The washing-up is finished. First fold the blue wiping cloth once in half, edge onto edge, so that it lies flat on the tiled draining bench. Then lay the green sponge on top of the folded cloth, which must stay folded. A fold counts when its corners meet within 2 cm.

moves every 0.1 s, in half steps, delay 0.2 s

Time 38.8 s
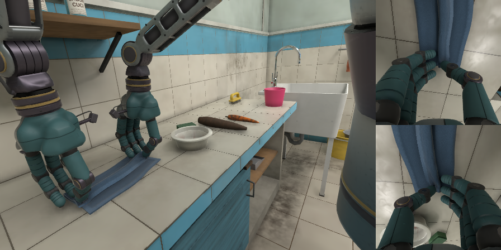C518 R448576417488599505415487551013t500478732i537520735m500520734r463520735e556445376 L415576360501600509586503448013t500521731i537480734m500480734r463480735e461390328

R524498485497500495500t500496500i500502500m500503500r500502500 L523496483t500506501i500497500m500497500r500497500
R522496486497500495500t500494500i500503500m500504500r500503500 L521496484t500508501i500497500m500496500r500497500
R517494489497500495500t500494500m500503500 L516498488499500498500t500508501i500497500m500497500r500497500
R514496491t500492500i500505500m500504500r500505500 L512498490t500509501i500496500m500496500r500496500
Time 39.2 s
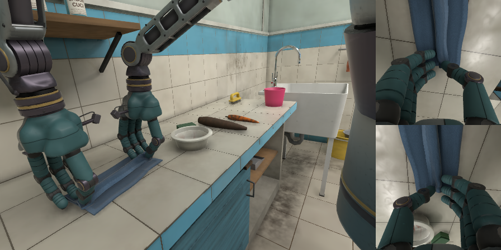C518 R451577415491600503414491551017t500476732i537522735m500521734r463522735e556445376 L418577357501600508586503448017t500524731i537479734m500478734r463478735e462389328

R512498493498500497500t500497500i500503500r500503500 L510498494t500507501
R512496493t500497500i500505500m500505500r500505500 L508496495t500508500i500495500m500496500r500495500
R510494494499500498500i500504500r500504500 L508496495t500507500m500496500
R508494495499500498500t500496500i500505500m500505500r500505500 L508496495t500508500i500495500m500494500r500495500
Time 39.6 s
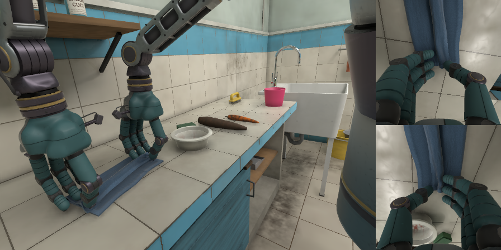C518 R454577413494600501414495551029t500469732i537526735m500526734r463526735e556445377 L421577355502600508586502448030t500532732i537474734m500473734r463474735e462388327

R510496494t500498500i500503500m500503500r500503500 L506496494i500496500r500496500
R510498494499500498500t500495500i500505500m500505500r500505500 L506496494t500507500i500495500m500494500r500495500
R508496495 L507498496t500504500m500497500
R508494497499500498500 Lt500499500m500497500
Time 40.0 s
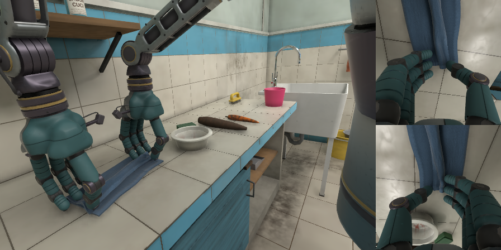C518 R455577413495600500414496551036t500467732i537531735m500531734r463531735e556445377 L422577355502600508586502448042t500539732i537469734m500468734r463469735e463388327

L503496498t500499500i500501500m500499500r500501500
Lt500492498i500504499m500503499r500505499
Lt500487496i500507498m500507498r500508498
Lt500485496i500508498m500508498r500508498
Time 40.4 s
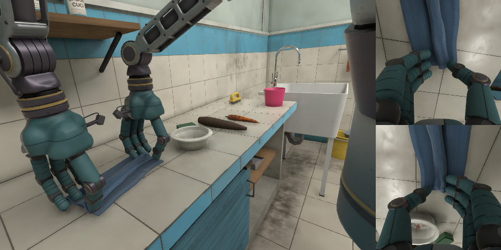C518 R455577413496600499414497551043t500463732i537534735m500534734r463534735e556446377 L422577354502600508586502448048t500541732i537466735m500465734r463466735e463388327

Lt500490498m500506499
Lt500498500i500503500m500503500r500502500
R505496497 Lt500502501i500501501m500501501
Lt500504502r500500501
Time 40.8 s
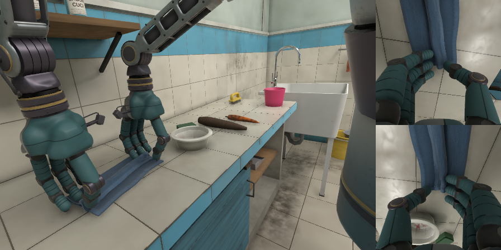C518 R455577412496600499414497551043t500463732i537534735m500534734r463534735e556446377 L422577354502600508586502448028t500528729i537474733m500472733r463474733e463387327

Lt500504502i500499501m500500501
Lm500499501r500499501
R503494498t500505498i500497499m500498499r500497499 Lt500503501i500497501m500498501r500498501
R502494499501500502500t500503500i500496500m500497500r500496500 L502494499t500501501r500497501
Rt500503500i500498500m500499500r500498500 L502494499498498501500i500496500r500496500
Rt500498501i500500501m500501501r500500501 Lt500498501i500500501m500501500r500499500
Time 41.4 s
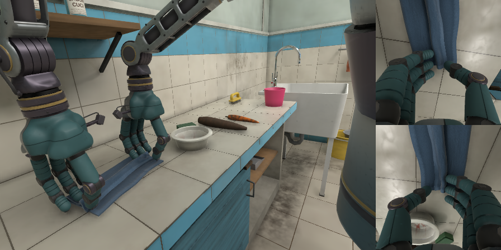C518 R455576412496600499414497551041t500465731i537533734m500533734r463533734e556446377 L422577354502600508586502448032t500532731i537473734m500472734r463474734e463387327

R503494498501500502500t500504500i500496500m500496500r500496500 Lt500497499i500503499r500503499
R502494499t500504500i500495500r500495500 L502496496498500501500t500490496i500507498m500506498r500508498
R502494499501498502500i500494500m500495500r500494500 Lt500483494i500511497m500510497r500511497
R503496501501498502500t500504500i500495500m500496500r500495500 Lr500510497
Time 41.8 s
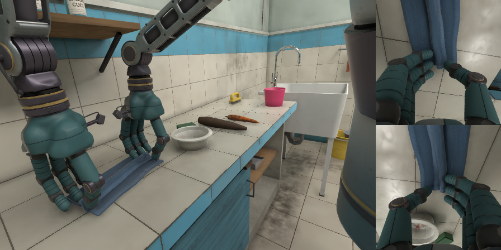C518 R455576413495600500414496551037t500467732i537530735m500531734r463530735e556445377 L422577354502600507586502449030t500531731i537473734m500472734r463473734e463387328

R503496501t500504500i500495500m500496500r500496500 L502496499498500501500t500489496i500507498m500507498
R502496499501500502500t500504500i500495500m500495500r500495500 Lt500493498i500505499m500505499r500505499
Rt500504500i500496500m500496500r500496500 Lt500495499i500505499m500504500r500504500
R502496499501500502500t500504500i500495500m500496500r500495500 L503496498m500504500r500504500
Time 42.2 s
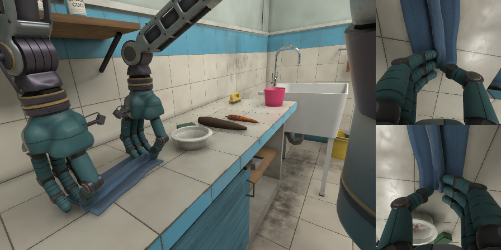C518 R454576413494600500414495550026t500472731i537524735m500526734r463524735e556444377 L422577354501600506586502449005t500515726i537483732m500482731r463484731e463387329

Rt500504500m500495500 Lt500496499i500503500m500504500r500503500
Rt500504500i500495500r500495500 Lt500495499i500503500m500505499r500503500
R502496499t500504500m500496500 Li500503500m500506499r500503500
Rt500504500i500495500m500495500r500495500 Lt500494499r500503500
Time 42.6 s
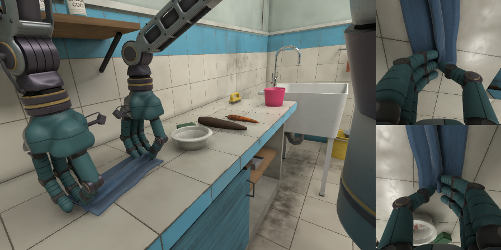C518 R454576413494600501414494550017t500476731i537519735m500521734r463519735e556444377 L423576354501600506586502449002t500513726i537487731m500483732r463488731e463387330

Rt500504500i500495500r500495500 Lt500494498i500503500m500507498r500503500
Rt500504500i500495500m500495500r500495500 Lt500493498m500508498
Rt500504501i500494500m500495500r500495500 Li500503500m500509498r500502500
Rt500504500i500494500m500495500r500495500 Lt500492498r500502500
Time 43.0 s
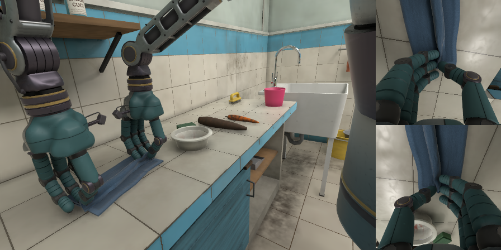C518 R454577414494600501414494550008t500480731i537514735m500516735r463514735e556445377 L423576354501600506586502449001t500512727i537490731m500483733r463491731e463387330

Rt500505500i500494500m500494500r500495500 Lt500492497i500502500m500510497r500502500
Rt500506499i500495499m500493499r500495499 Lt500491497i500502500r500502500
Rt500504498i500498499m500496498r500498499 Lt500491496i500503500m500511497r500503500
Rt500512495i500494498m500492497r500495498
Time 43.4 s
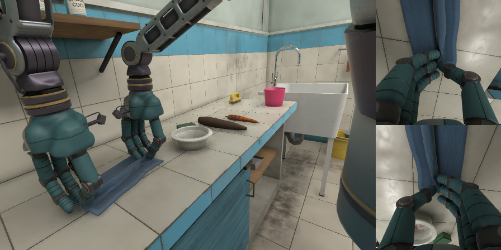C518 R454576414494600501414494550004t500482733i537507735m500514736r463507735e556445377 L423576354501600506586502449001t500512728i537493731m500483734r463493731e463387330

Rt500519492i500491497m500488495r500492497 Lt500490496m500512496
Rt500522490i500490496m500486494r500491496 Li500502499r500502500
Rt500520491 Li500502499m500513496
Lt500490496
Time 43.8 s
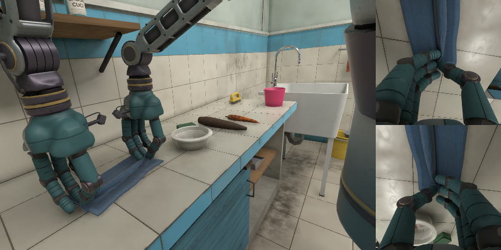C518 R454577414494600501414494550002t500485732i537501733m500515736r463502732e556445377 L423576354501600506586502449000t500512728i537494731m500483735r463496731e463387330

Rr500499500
Lt500489495i500503499
Lm500514495r500501499
L497494499498500501500t500493496i500499500m500511496r500498500
L490492504t500503500i500490502m500503498r500489502
Lt500513503i500483503m500495499r500481504
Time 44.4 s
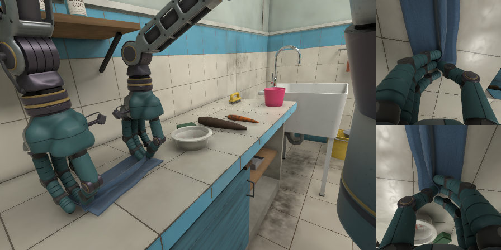C518 R454577413494600501414494550002t500486731i537498732m500517736r463497730e556445377 L423576354501600506586502449000t500511729i537496731m500483735r463497731e463387330

L502498499t500515503i500483503m500493499r500482503
L507502496t500515503m500492500r500488502
Rm500483494 L505502497t500507502m500496501
L503502498
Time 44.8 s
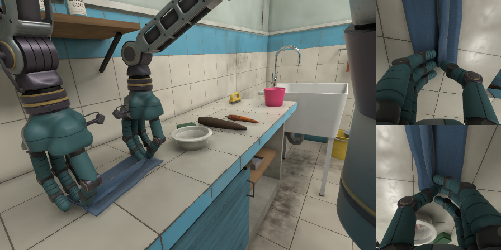C518 R454577414494600501414494550002t500487731i537497731m500517736r463497730e556445377 L421576355501600505586502449015t500522731i537479734m500479734r463480734e464387331

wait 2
Lt500499500i500501500m500501500r500501500
Lt500497499m500502500
Lt500492497i500504499m500504499r500504499
Lt500488495i500506498m500506498r500506498
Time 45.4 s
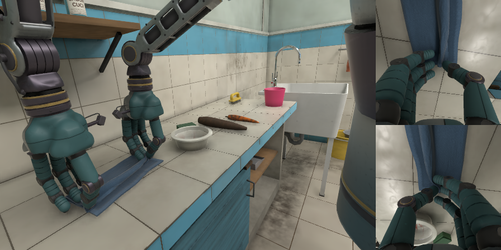C518 R454576414494600501414494550002t500487731i537497731m500517736r463497730e556445377 L422577355501600505586502449021t500526732i537477734m500477735r463477734e463387331

Lt500489496i500506498m500506498
Lt500487495i500508497m500508497r500507497
Lt500489496r500506498
Li500505499m500507498r500505499
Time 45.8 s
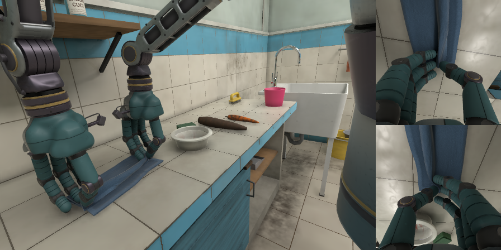C518 R454577414494600501414494550002t500487731i537497731m500517736r463497730e556445377 L422577355501600505586502449006t500516728i537482733m500481733r463482733e463387331

Lt500492497i500503500m500508498r500503500
Lt500492497i500503500r500502500
Lm500509498r500502500
Lt500491497i500502500r500502500
Li500502500m500510497r500502500
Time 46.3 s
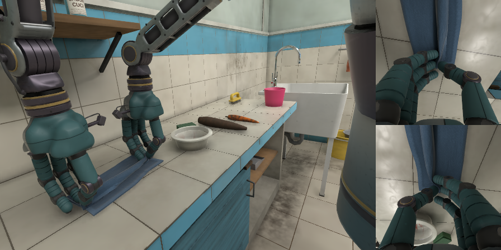C518 R454576414494600501414494550002t500487731i537497731m500517736r463497730e556445377 L422577355501600505586502449002t500512727i537488731m500481734r463488731e463387331

Lr500502500
Lt500490496i500503499m500511497r500502500
hold
Lt500490496m500512497r500502500
Lm500512496
R506492499 L502494499t500489495i500502499
R506486499499500503500 L500486500501500502500m500513496
R508474497 L500474500r500501500
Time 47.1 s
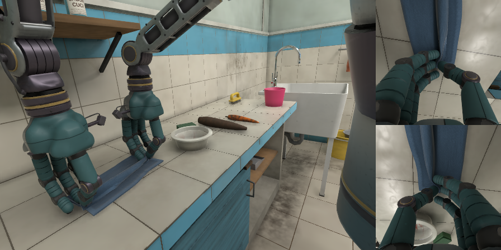C518 R454576414494600501414494550002t500487731i537497731m500517736r463497730e556445377 L422577355501600505586502449002t500511728i537491731m500481735r463492731e463387331

R511456498499500503500 L498454501501500502500i500502500
R511436498499500503500 L495436503500500504500
R511418498499502503500 L492418505501502506500i500502500
R511410498499506503500 L492410505503506505500t500488495
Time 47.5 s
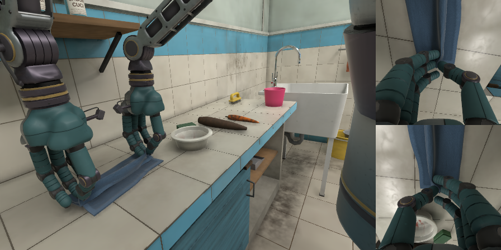C518 R454569414491600501414492551002t500487731i537497731m500517736r463497730e557433378 L421569355499600506586504449002t500511728i537492731m500481735r463493731e467381330

R508404497502508503500 L488404507506508506500
R506400499502510503500 L486404509507510507500
R506400499502512503500 L482404513508512509500i500502499m500514495r500501499
R507402500501514502500e508448479 L479406516507514507500t500488495
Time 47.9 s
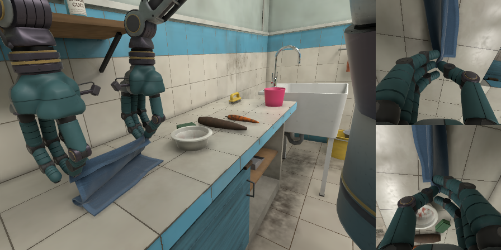C518 R455554414488599502417489554002t500487731i537497731m500517736r463497730e560418378 L419553357494599509584509446001t500511729i537492731m500481735r463493731e474371327

R506408499503514501500 L477408517507514507500r500501500
R503414498503514501500 L476412518507514507500
R503418498504512502500 L479418516508512509500i500502499
R504422500502510503500 L482424516508512509500m500515495r500501500
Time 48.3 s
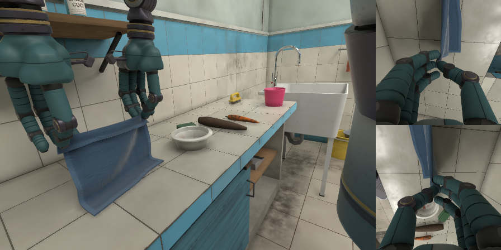C518 R456535414486599505423486562002t500487731i537497731m500517736r463497730e564402374 L414535361489598514577517439001t500510729i537492731m500481735r463494731e484360322

R503428501502508503500 L483428515509510506500i500503500
R503436501503508501500 L486434511508508505500
R500446500 L490446506507506503500t500488495m500516495
R500458500502504499500 L495460503505504504500r500501500
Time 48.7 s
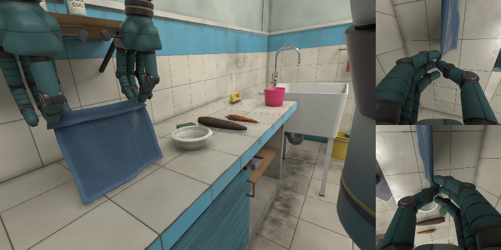C518 R456520414483598508428482567002t500487731i537497731m500517736r463497730e567391371 L410520364485597519571524434001t500510729i537493732m500480736r463495731e492352318

R502470499 L498472501
R503482498 L502480499t500487494i500503499m500517494
Lr500501500
hold
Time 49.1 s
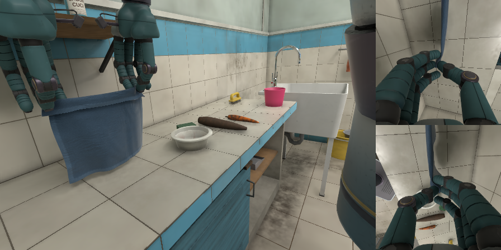C518 R455513414484598509429482569001t500488731i537497731m500517736r463497730e568388369 L409513366483596522569528433001t500510729i537494732m500480736r463496731e497348317

R503496498
L501496497
L501496497501500502500
hold
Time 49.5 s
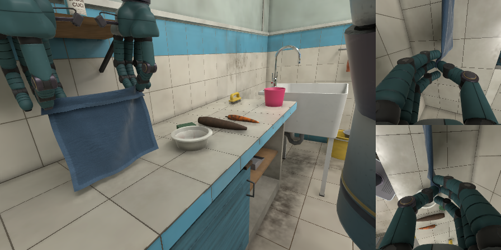C518 R455512415484598509429482568001t500488731i537497731m500517736r463497730e568388369 L409513366483596522569527433001t500510729i537494732m500480736r463496731e497348317

L503496498
hold
hold
hold
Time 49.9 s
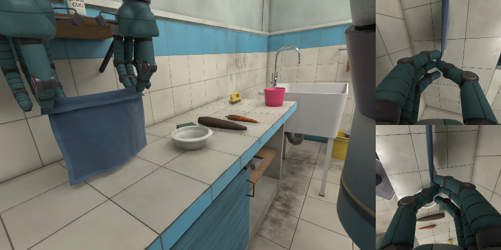C518 R455512414484598509429482568001t500488731i537497731m500517736r463497730e568388368 L409513366482596522569528433001t500510729i537494732m500480736r463496731e497348316

hold
hold
hold
hold
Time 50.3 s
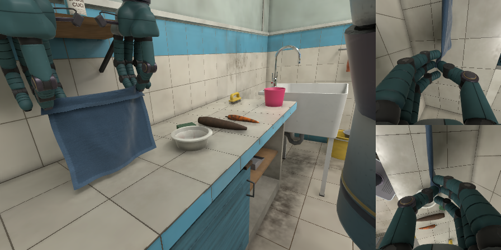C518 R455512415484598509429482568001t500488731i537497731m500517736r463497730e568388369 L409513366482596522569528433001t500510729i537494732m500480736r463496731e497348316

hold
hold
hold
hold
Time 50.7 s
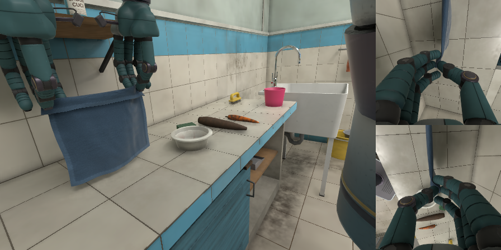C518 R455512415484598509429482568001t500488731i537497731m500517736r463497730e568388369 L409513366482596522569528433001t500510729i537494732m500480736r463496731e497348316

hold
hold
hold
hold
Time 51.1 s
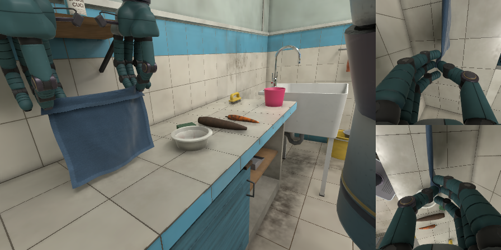C518 R455512415484598509429482568001t500488731i537497731m500517736r463497730e568388369 L409513366482596522569528433001t500510729i537494732m500480736r463496731e497348316

hold
hold
hold
hold
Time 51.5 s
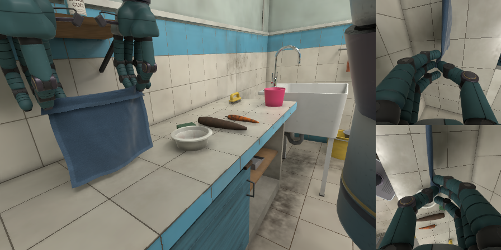C518 R455512415484598509429482568001t500488731i537497731m500517736r463497730e568388369 L409513366482596522569528433001t500510729i537494732m500480736r463496731e497348316

hold
hold
hold
hold
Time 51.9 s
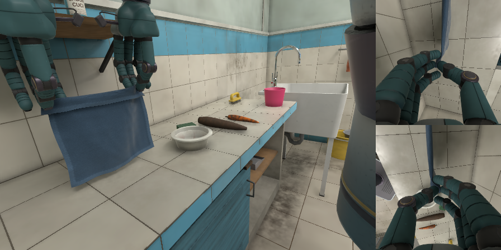C518 R455512415484598509429482568001t500488731i537497731m500517736r463497730e568388369 L409513366482596522569528433001t500510729i537494732m500480736r463496731e497348316

hold
hold
hold
hold
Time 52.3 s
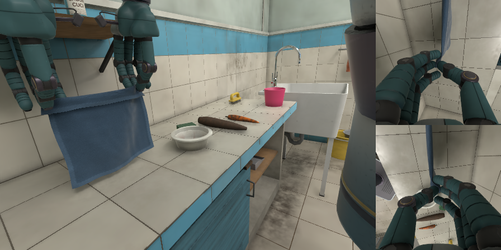C518 R455512415484598509429482568001t500488731i537497731m500517736r463497730e568388369 L409513366482596522569528433001t500510729i537494732m500480736r463496731e497348316

hold
hold
hold
hold
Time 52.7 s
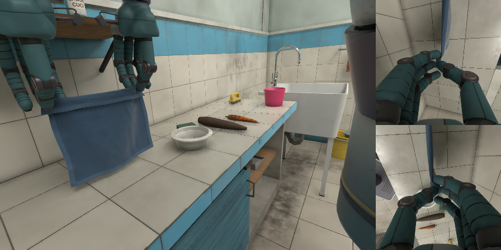C518 R455512415484598509429482568001t500488731i537497731m500517736r463497730e568388369 L409513366482596522569528433001t500510729i537494732m500480736r463496731e497348316

hold
hold
hold
hold
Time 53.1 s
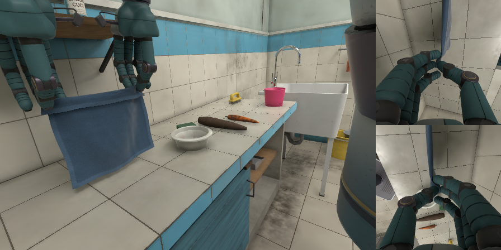C518 R455512415484598509429482568001t500488731i537497731m500517736r463497730e568388369 L409513366482596522569528433001t500510729i537494732m500480736r463496731e497348316

hold
hold
hold
hold
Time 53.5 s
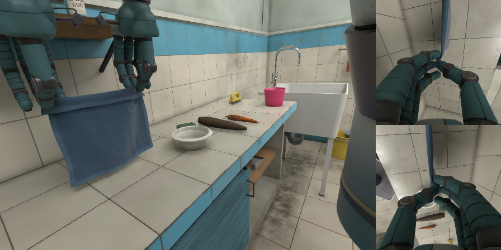C518 R455512415484598509429482568001t500488731i537497731m500517736r463497730e568388369 L409513366482596522569528433001t500510729i537494732m500480736r463496731e497348316

hold
hold
hold
hold
